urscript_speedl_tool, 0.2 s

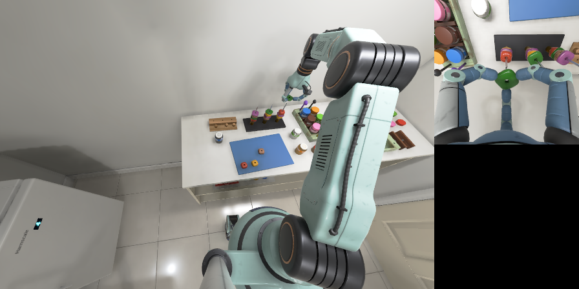R 372 539 579, 0 100 0, -92 0 39, 35, tips 0 -25 132, 23 13 132, -22 12 132. Base. Camera 731, 0 87 49, 100 0 0

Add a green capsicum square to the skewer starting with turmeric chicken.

speedl(in_tool([0.008, -0.009, 0.072, 0.00, 0.00, 0.00]), a=5)
rq_move(220)
set_thumb([0.000, 0.000, 0.000])
set_index([0.000, 0.000, 0.000])
set_middle([0.000, 0.000, 0.000])
set_base([0.000, 0.000, 0.00])
